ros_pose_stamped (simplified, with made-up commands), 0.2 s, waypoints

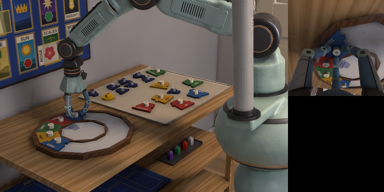R 599 214 37, 2 0 -100, -98 17 -2, 31, tips 0 -23 146, 21 12 146, -20 11 146. Base. Camera -551 1220 707, 58 -72 -37, -78 -63 -1
pose: {position: {x: 0.5989, y: 0.2145, z: 0.0371}, orientation: {x: -0.643, y: 0.766, z: -0.005, w: 0.009}}
gripper: {position: 0.0308}
thumb: {thumb_x: 0.0000, thumb_y: -0.0233, thumb_z: 0.1462}
index: {index_x: 0.0210, index_y: 0.0121, index_z: 0.1459}
middle: {middle_x: -0.0196, middle_y: 0.0112, middle_z: 0.1460}
base: {forward: 0.0000, left: 0.0000, turn_left: 0.000}

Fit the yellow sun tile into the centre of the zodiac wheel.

gripper: {position: 0.0345}
thumb: {thumb_x: 0.0000, thumb_y: -0.0247, thumb_z: 0.1458}
index: {index_x: 0.0212, index_y: 0.0120, index_z: 0.1461}
middle: {middle_x: -0.0212, middle_y: 0.0123, middle_z: 0.1457}
base: {forward: 0.0003, left: 0.0002, turn_left: 0.001}
